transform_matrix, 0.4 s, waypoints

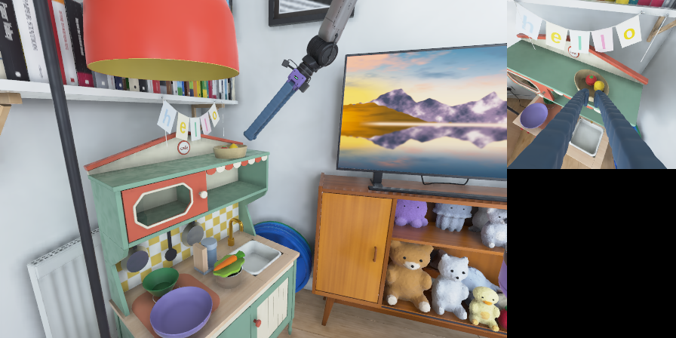R 238 -912 1113, 46 -49 -74, -74 -67 -1, 15. Camera 698 12 1209, -44 -87 -24, -89 45 -1
matrix: 0.496 -0.739 0.456 0.238 -0.554 -0.674 -0.489 -0.912 0.669 -0.010 -0.744 1.113; gripper: 0.015

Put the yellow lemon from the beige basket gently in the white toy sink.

matrix: 0.494 -0.738 0.460 0.275 -0.544 -0.674 -0.500 -0.986 0.679 -0.003 -0.734 1.101
